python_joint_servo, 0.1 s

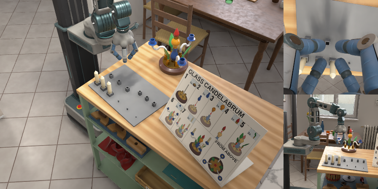R joints 19 2 -11 122 -1 70 22, 464 -147 174, 0 1 -100, 74 -68 -1, 31, tips 0 -26 157, 24 0 156, 0 24 156, -24 0 156. Torso joints 587. Base. Camera 1267 -898 1042, -47 51 -72, 74 67 0
arm.servo_j([0.330, 0.042, -0.191, 2.121, -0.019, 1.220, 0.390])
arm.gripper.move(0.031)
arm.move_thumb(0.000, -0.026, 0.157)
arm.move_index(0.024, 0.000, 0.156)
arm.move_middle(0.000, 0.024, 0.156)
arm.move_ring(-0.024, 0.000, 0.156)
torso.move(0.587)
base.move(0.000, 0.000, 0.000)

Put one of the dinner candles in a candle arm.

arm.servo_j([0.418, 0.071, -0.093, 2.050, -0.005, 1.184, 0.322])
arm.gripper.move(0.035)
arm.move_thumb(0.000, -0.027, 0.157)
arm.move_index(0.027, 0.000, 0.157)
arm.move_middle(0.000, 0.027, 0.157)
arm.move_ring(-0.027, 0.000, 0.157)
